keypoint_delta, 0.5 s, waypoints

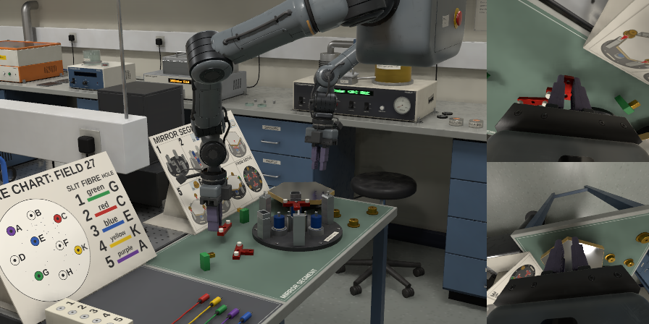R 233 601 2039, -9 98 -15, 85 0 -53, 18. L -90 651 1662, -1 100 0, 27 0 96, 17. Base. Camera 695, -1 27 96, 100 2 0

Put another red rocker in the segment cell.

R500500501 L560400500497500483503500517 B500501500
